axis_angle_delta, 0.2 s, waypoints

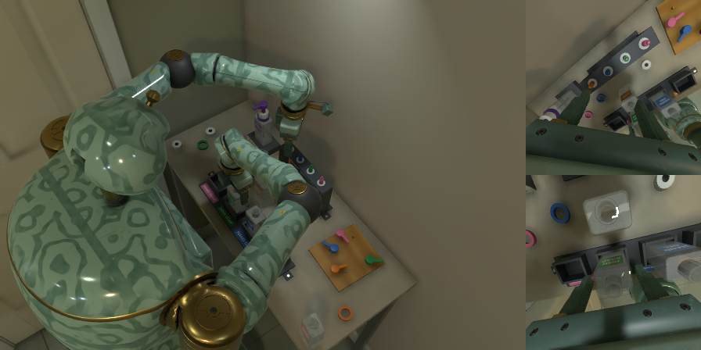R 366 132 930, 1 1 -100, -10 -99 -1, 71. L 542 95 1052, 1 0 -100, -83 -55 0, 74. Base. Camera -29 -461 2025, 37 44 -82, 76 -65 -1

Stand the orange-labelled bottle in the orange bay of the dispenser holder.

right position: -0.2 -0.7 3.9; rotation: 0.00 0.01 -1.00 3.5
left position: 0.0 0.0 0.0
base: 0.0 0.0 0.0
